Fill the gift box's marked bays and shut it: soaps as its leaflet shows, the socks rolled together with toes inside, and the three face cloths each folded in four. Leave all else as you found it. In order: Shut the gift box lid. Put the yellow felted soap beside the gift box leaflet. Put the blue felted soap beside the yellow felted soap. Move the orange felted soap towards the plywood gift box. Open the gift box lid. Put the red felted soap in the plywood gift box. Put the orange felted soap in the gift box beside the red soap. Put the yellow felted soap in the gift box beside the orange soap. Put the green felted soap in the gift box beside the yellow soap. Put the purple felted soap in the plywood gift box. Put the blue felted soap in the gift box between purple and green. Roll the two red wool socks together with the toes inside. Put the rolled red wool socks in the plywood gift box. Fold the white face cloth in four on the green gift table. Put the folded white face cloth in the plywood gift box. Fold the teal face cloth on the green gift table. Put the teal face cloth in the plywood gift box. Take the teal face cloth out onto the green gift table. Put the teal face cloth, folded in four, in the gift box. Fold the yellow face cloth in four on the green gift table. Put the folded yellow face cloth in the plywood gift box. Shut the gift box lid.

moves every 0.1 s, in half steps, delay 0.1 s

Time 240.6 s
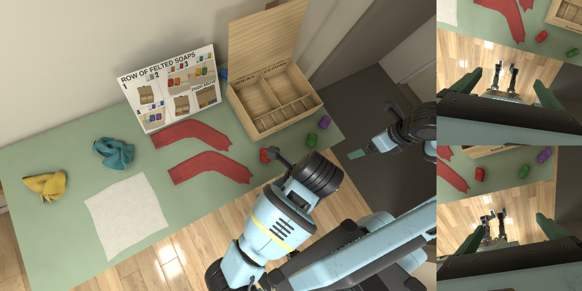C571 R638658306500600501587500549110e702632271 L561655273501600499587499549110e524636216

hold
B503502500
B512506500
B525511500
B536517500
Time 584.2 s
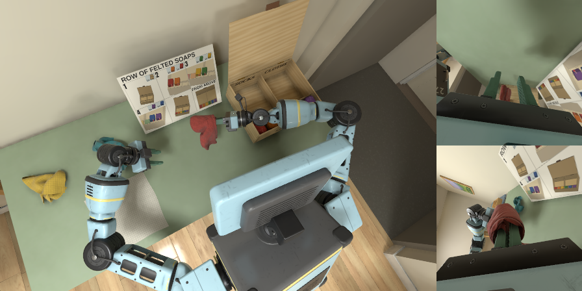C571 R510704343403522494515582555003e639677344 L466728310559579517472500596036e432704227

R500498500435516495500
R500500500435516495500
R500500500435516495500
R500500500433514496500
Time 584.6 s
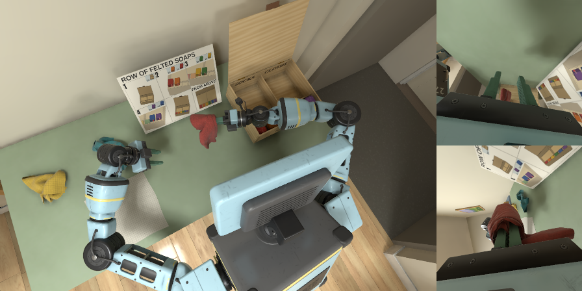C571 R510704343402521494521597513003e639677344 L466728310559579517472500596036e432704227

R500498500433514496500
R500500500439514493500
R500500500462510497500
hold
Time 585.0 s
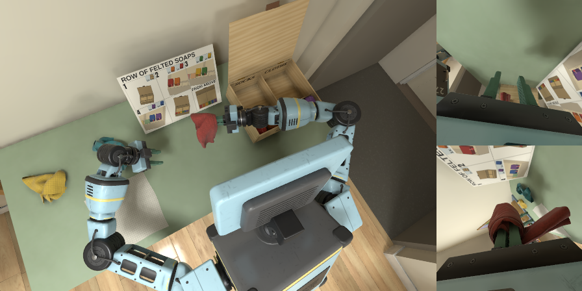C571 R510704343402521494522590462003e639677343 L466728310559579517472500596036e432704227

hold
hold
hold
hold
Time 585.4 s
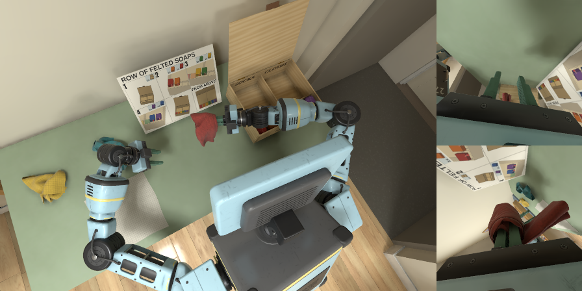C571 R510704343402521495521585452003e639678344 L466728310559579517472500596036e432704227

hold
hold
hold
hold
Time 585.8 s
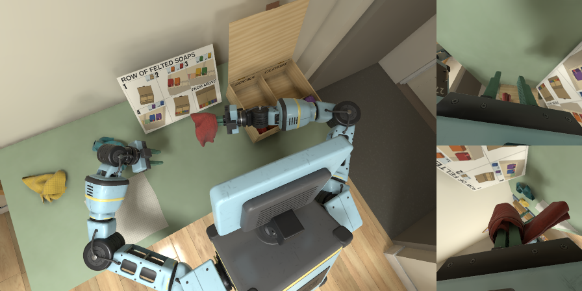C571 R510704343402521495521585452003e639678344 L466728310559579517472500596036e432704227

hold
hold
R500500500496500500500
R501498497471504499500
R500496496449510498500
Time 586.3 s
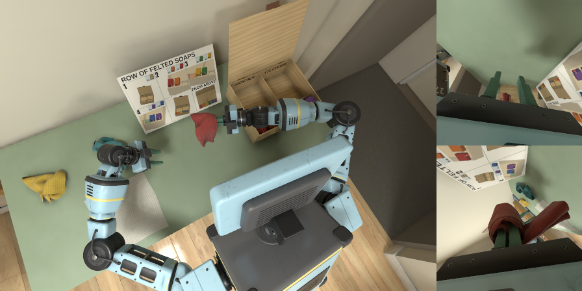C571 R510704343402521494521584451003e639678344 L466728310559579517472500596036e432704227

R499498498439514495500
R500500500437514494500
R500500500438514496500
R499500503438514496500e501510502 Le499500498
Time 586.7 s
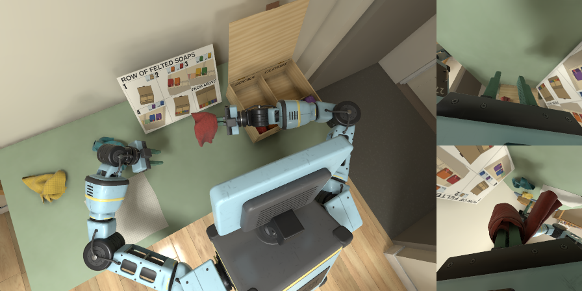C571 R510704343402521494517555418004e639678344 L466728310559579517472500596036e432704227

R501500502437514494500
R500498500439514493500e499494498
R500502500439514495500
R500500500439514495500
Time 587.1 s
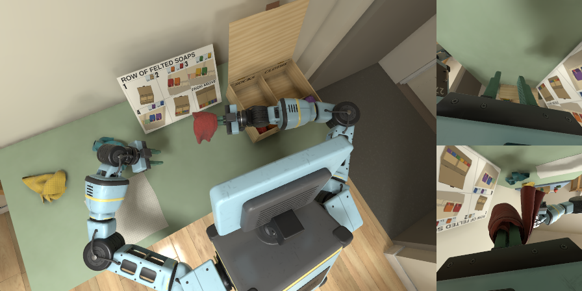C571 R510704343402521494509510401004e640679344 L466728310559579517472500596036e432703226

R500502500437514494500
R500500500437514494500
R500500500438514496500
R500500500438514496500
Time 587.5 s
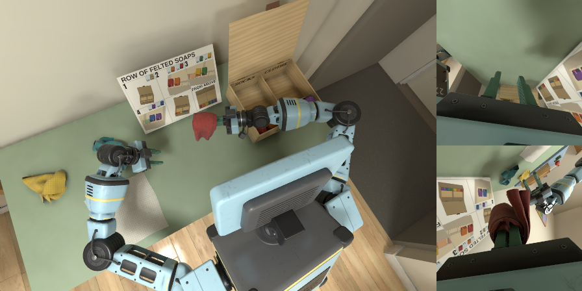C571 R510704343402521494498463407004e639678344 L466728310559579517472501596036e432703226

R501500502437514494500
R500500500443512494500
R500500500466508497500
hold
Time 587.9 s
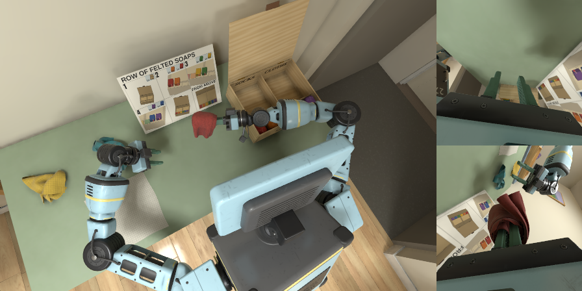C571 R510704343402521493488425434004e639678344 L466728310559579517472500596036e432703226

R500500500498500501500
hold
hold
hold
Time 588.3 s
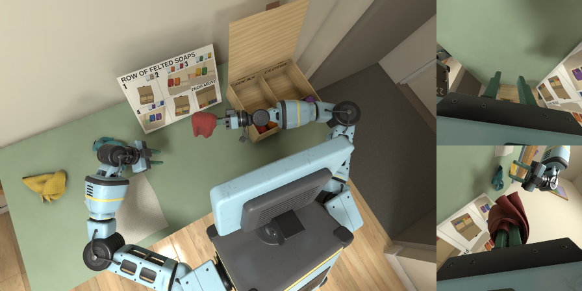C571 R510704343402521493488422438004e639678344 L466728310559579517472500596036e432703226

hold
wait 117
R478516499498500496500 L506500500503498503496
R456534499500498494500 L513502501506496504500
R449542498501496491500 L518504501507494506500
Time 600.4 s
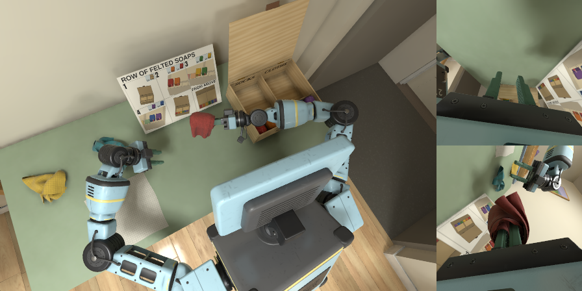C571 R508705343403522493487422439004e637678344 L467728310558579518472499596032e432703226

R450540495501498491500 L522504501509494507500
R456538493501498493500 L524502501510492509500
R460538488501498493500 L524502501510492509500
R464538487501496493500 L525504503510492509500
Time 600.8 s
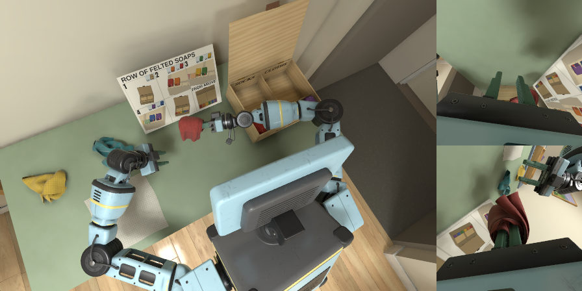C571 R497714342404528491484423438004e624679346 L471728310553581526467491594032e431704222

R468538485500496494500 L522504501510492509500
R472538486500498496500 L522502501509492507500
R476536484500498496500 L524502501511492506500
R480536483500496494500 L524504501512492508500
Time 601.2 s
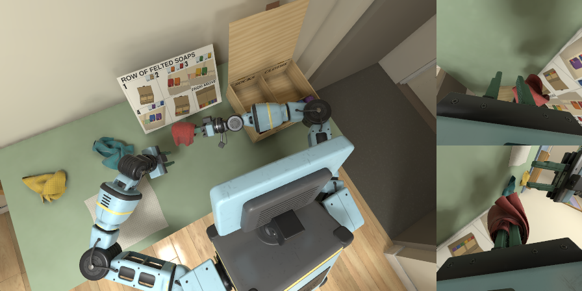C571 R489724338406532488482424437004e615682346 L478729311545581537462481590032e430704220

R484532483500496494500 L524502501510494509500
R490534482500498494500 L524502501510494509500
R495530483498498494500 L522500501509492507500
R498518490 L513500501506496504500
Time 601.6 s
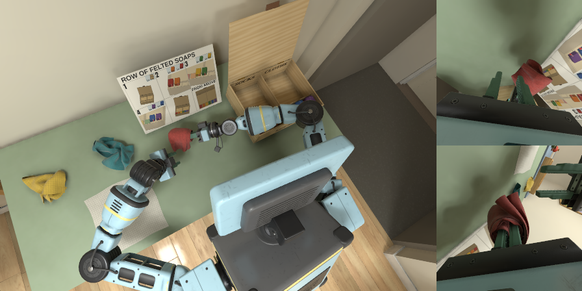C571 R486731334408537486480425437004e609684346 L483730311538580546458471586032e430704218

L504500500
R500500500 L500500500500500500500
hold
hold
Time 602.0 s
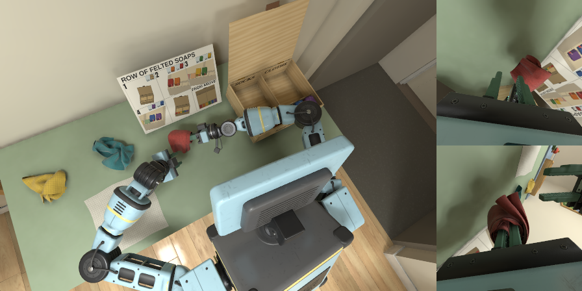C571 R486733334408537485479425437004e608685346 L484730311537580548458469585032e430704218

hold
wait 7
R501514493499498498500 L511502500504496505500
R503528486500496494500 L520502500508494508500
R506532482500496494500 L524502501510492509500
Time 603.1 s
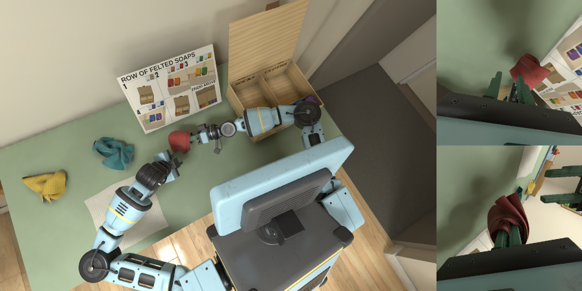C571 R486735332409538484479425437004e608685346 L486730311534580550457466584032e430704218

R506530482500498496500 L524502501512492508500
R506530482498496496500 L524502501511492506500
R505526481498496496500 L524502501509492507500
R506524478500494496500 L524502501510492509500
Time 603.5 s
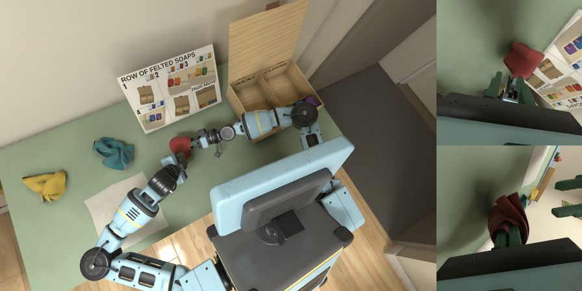C571 R487742329411542481478425437004e606687346 L491730311526577558454457578032e430705219

R507524471501492497500 L524500501510494509500
R509524466499492498500 L518500501507494506500e502498514
R510520463499492498500 L512500502506496504500e499496507
R507512475501494497500 L506500500
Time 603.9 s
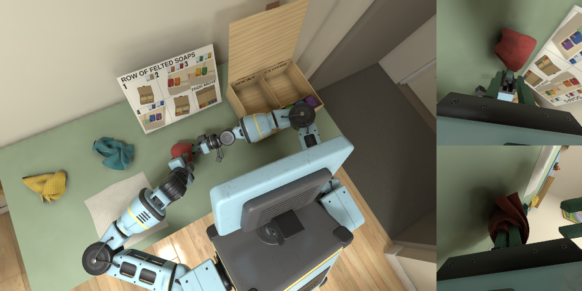C571 R488747322413543476480426436004e605690346 L495730311519574564453449572032e431705222

hold
hold
hold
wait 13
R500500500500500500518 L509502507
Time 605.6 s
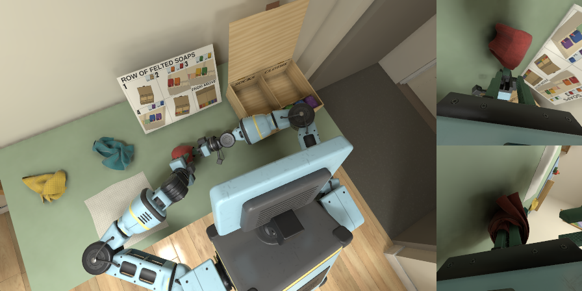C571 R489748320414544475481426435004e605690346 L496730311519574565453449572032e431705223

L519504514
L526508520
L528514525
L522520527
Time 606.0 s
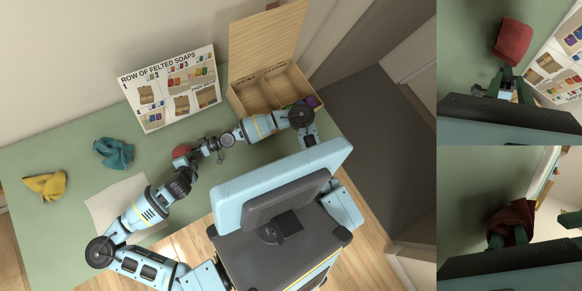C571 R489748320414544475481426435020e605690346 L500731313519574565453449572032e432706228

L516526528
L512528528
L510530528
L507532527
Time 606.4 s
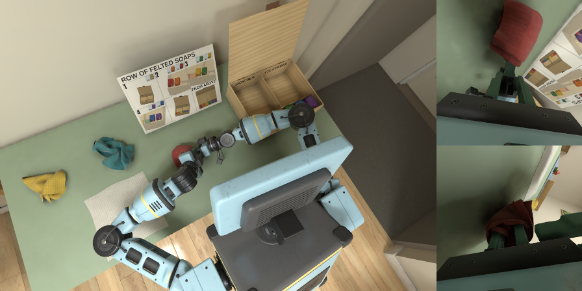C571 R489748320414544475481426435020e604690346 L504737319519574565453449572032e436710235

L505530526
L505522522
L504516514
L502508506
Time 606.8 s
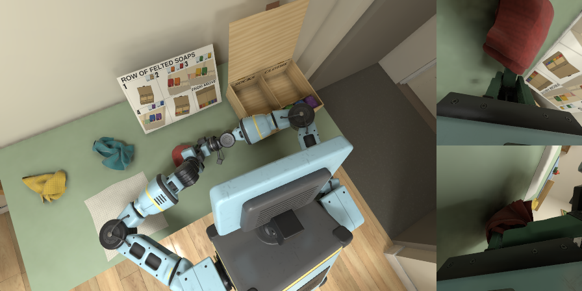C571 R489748320414544475481426435020e604690346 L505743325519574565453449572032e438714238

L501502502
hold
hold
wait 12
R502498499500500500496
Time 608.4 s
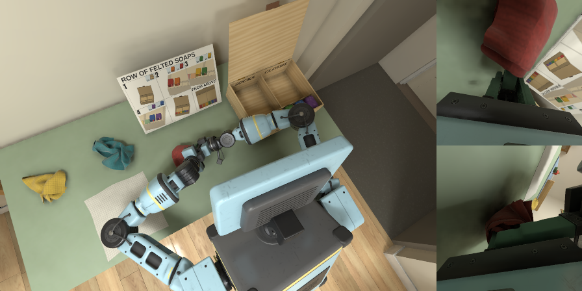C571 R489748320414544475481426435020e605690346 L505744326519574565453449572032e439714239

R504496500
R507496501500500500497
R508496503
R510494502
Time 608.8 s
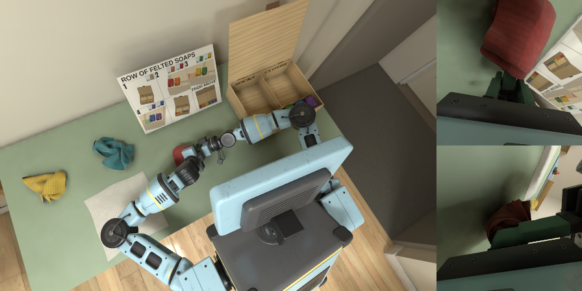C571 R490747320414544475481426435012e605689346 L505744326519574565453449572032e439714239

R510494502
R507496501
R503498501
R500500500500500500503
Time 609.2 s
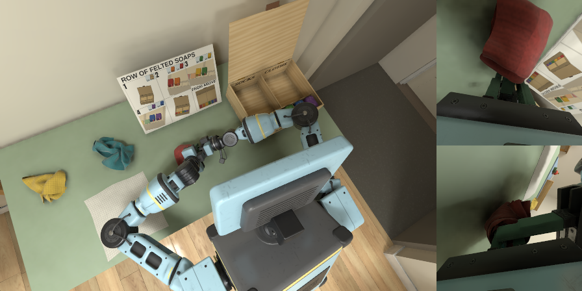C571 R492746320414544475481426435012e607688346 L505744326519574565453449572032e439714239

R500500500500500500503
R500500500
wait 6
R501498502 L500500500500500500496
R503498501
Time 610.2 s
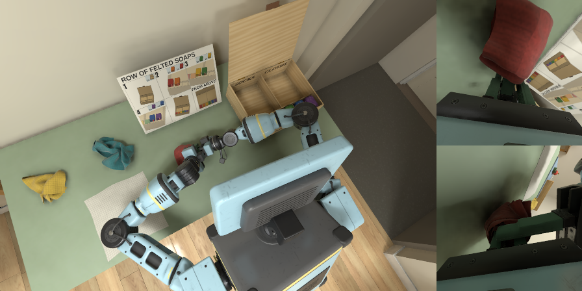C571 R492746320414544475481426435015e607688346 L505744326519574565453449572032e439714239

R505498502 L500500500500500500496
R507498501500500500497
R508496503
R510494502 L500500500500500500497
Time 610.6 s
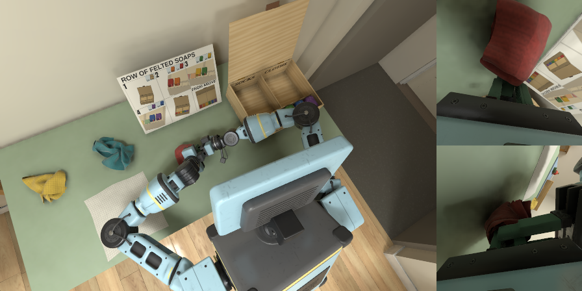C571 R493746321414544475481427435013e608688346 L506744326519574565453449572026e439714239

R512492503 L500500500500500500490
R517492504
R518490506498500501503
R518490507
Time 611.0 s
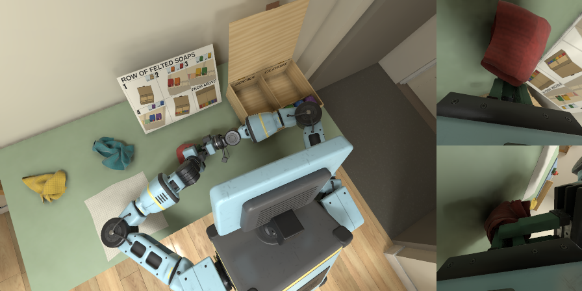C571 R495745321414544475481427435012e610687346 L507743326520573565454449572023e439714239

R518492506 L485508500499496503503
hold
hold
hold
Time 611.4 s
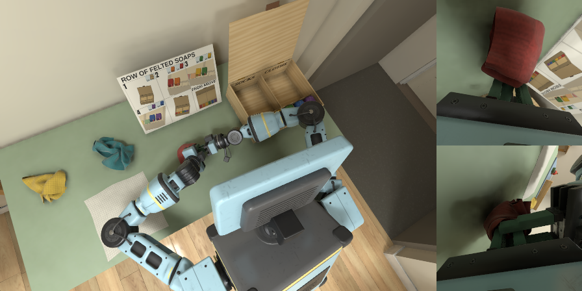C571 R496744322414544475481426435015e613687347 L506744326520573565452449572025e439715239

R503498501500500500500
hold
hold
hold
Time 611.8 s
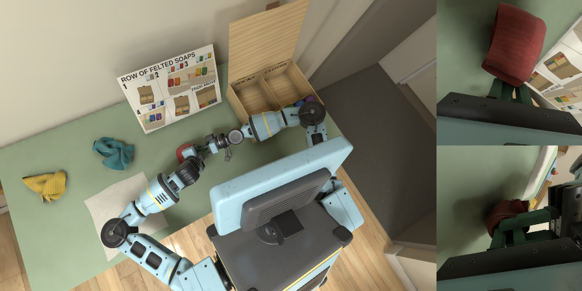C571 R497743322414544475481426435015e613686347 L506744326519573565453449572025e439715239

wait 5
R505496502
R510494502
R515492505
R515492505
R515492505
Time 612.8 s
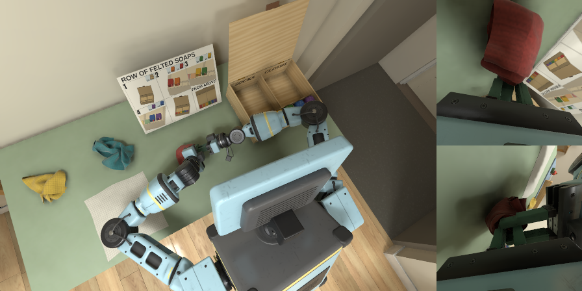C571 R499742323414544475481426435015e615686347 L506744326519574565453449572025e439715239

R517492504
R518492506
R518490507
R522488506
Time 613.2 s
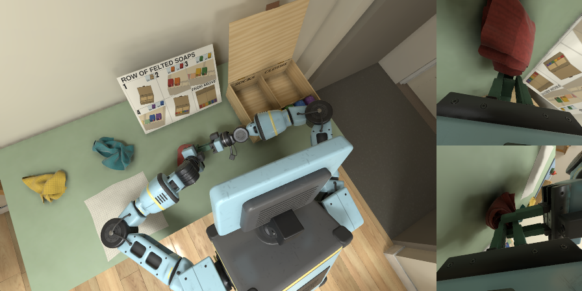C571 R503740324414544475481426435015e619684347 L506744326519574565453449572025e439715239

R525486509
R528486510
R527486508
R517492504
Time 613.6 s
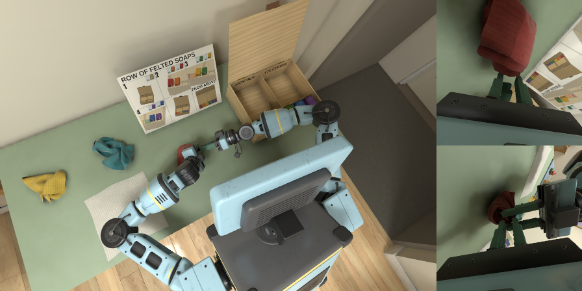C571 R508737325414544475481426435015e626682346 L506744326519574565453449572025e439715239

hold
R500500500
hold
hold
hold
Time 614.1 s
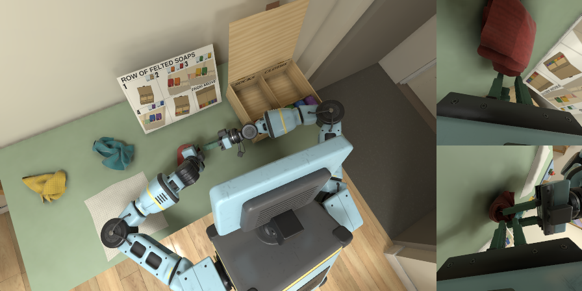C571 R510736326414544475481426435015e628682346 L505744326519574565453449572025e439715239

R500478500512494503540 L495486489500500500521
R500458500528484510540 L493472477
R500466500551472518540 L490460465e480470474
R500490500570464523540 L487456458
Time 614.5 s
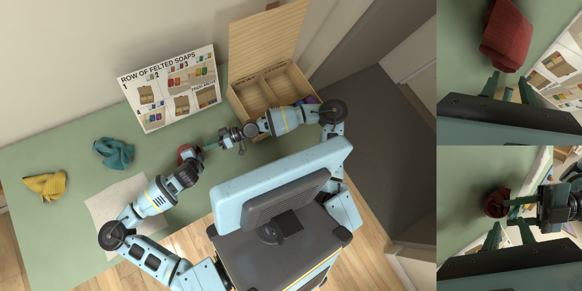C571 R511731326414544475491437423043e629679346 L504740322519573565453449572046e437713237

R500500500580460525540 L481456454
R498500501582458524530 L478462453496502500500
R499500498580458525500 L479468455488504498500
R500500500580458525500 L481476454481506497500
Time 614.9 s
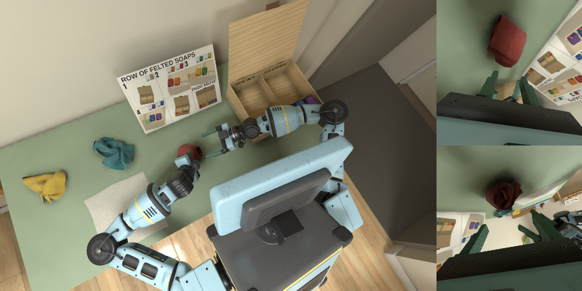C571 R510730326414544475525495403095e630680346 L500731312519575563454450573046e433706229

R500500500580458525500 L481480454480506498500
R500500500580458525500 L479482455478506499500
R500502500581458527500e510532502 L477484455477508497500
R500500500581458527500 L477486455477508497500
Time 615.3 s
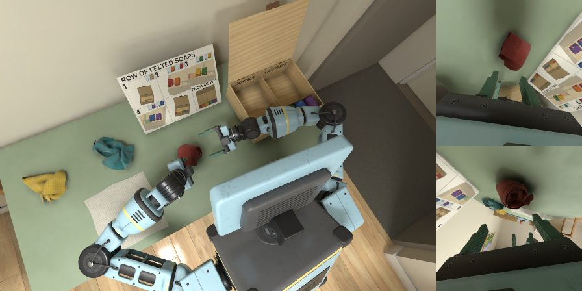C571 R510730326414544475548556432095e632686346 L495726302523584550457463582046e430701222

R499500498580458525500 L473488457480506498500
R499500498577460522500 L471488458480506498500
R500498500553472512500e498504501 L465490458479502502500e495480474
R497494499530484498500 L459492459481498506500
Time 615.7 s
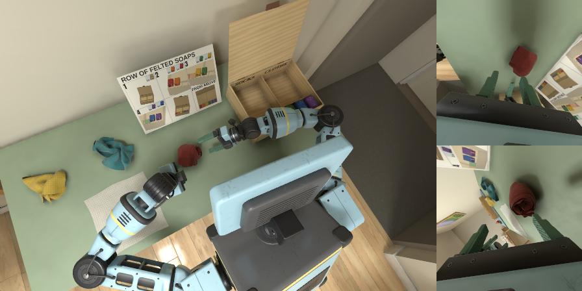C571 R511730326414545475548587491095e633693347 L489723293527590535460478589046e429698217

R497492497524488490500 L456494458482496510500
R495494498525488487500 L452496457481494512500
R496492500527486487500 L447496457482494514500
R496492500528486488500 L445496456482492514500
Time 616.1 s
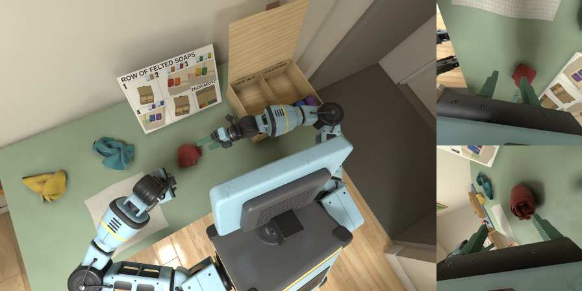C571 R510729325420556477554583513095e630687347 L478722283518596522459487590046e428694211

R495494498528486488500 L445496456484492513500
R493494499529486486500 L445498458486494513500
R491494499529486486500 L454500467487496510500
R493496499528484488500 L467500479490496506500
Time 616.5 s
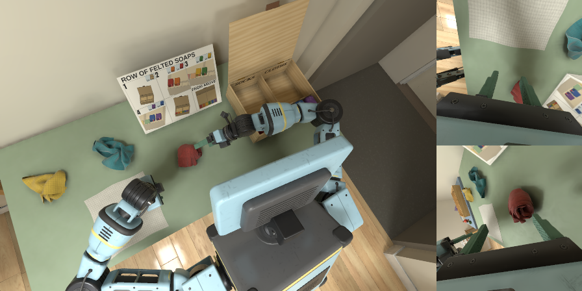C571 R509728325428566481559573534095e624680346 L467721275509599513456492589046e428692204

R493498499525482487500 L485500491
R492498497522480486500 L497500497
R491498495521478487500e464476491
R490498496520476485500
